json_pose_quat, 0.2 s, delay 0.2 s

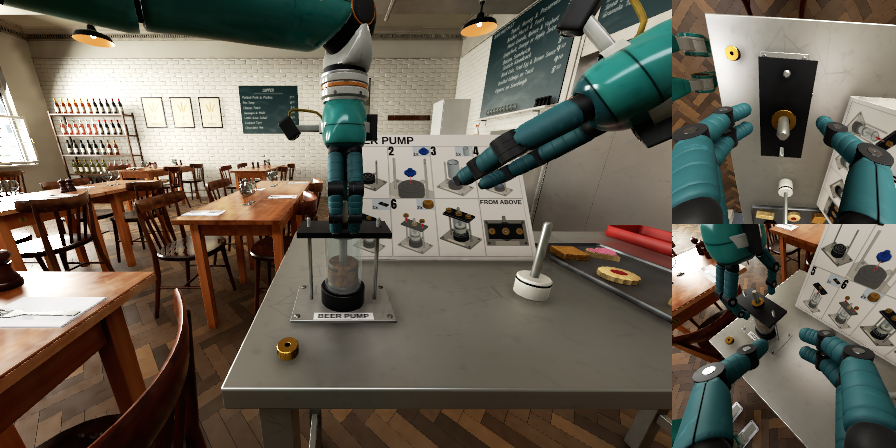R 470 -156 210, 59 54 -60, 68 -74 0, 34, tips 0 -26 146, 12 24 147, -12 25 147. L 541 -12 143, -2 0 -100, 100 0 -2, 71, tips 0 45 145, 12 -44 146, -12 -43 146. Base. Head 0 17. Camera 202 0 234, 96 0 -30, 0 -100 0
{"right": {"position": [0.470, -0.156, 0.210], "rotation": [0.162, -0.833, -0.324, -0.417], "gripper": 0.034, "thumb": [0.000, -0.026, 0.146], "index": [0.012, 0.024, 0.147], "middle": [-0.012, 0.025, 0.147]}, "left": {"position": [0.541, -0.012, 0.143], "rotation": [0.005, -0.707, -0.707, 0.008], "gripper": 0.071, "thumb": [0.000, 0.045, 0.145], "index": [0.012, -0.044, 0.146], "middle": [-0.012, -0.043, 0.146]}, "base": [0.000, 0.000, 0.000], "head": [-0.002, 0.299]}

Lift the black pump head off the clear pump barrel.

{"right": {"thumb": [0.000, -0.027, 0.146]}, "left": {"position": [0.541, -0.012, 0.130], "rotation": [0.001, -0.707, -0.707, 0.004], "gripper": 0.050, "thumb": [0.000, 0.037, 0.145], "index": [0.012, -0.036, 0.146], "middle": [-0.012, -0.035, 0.146]}}
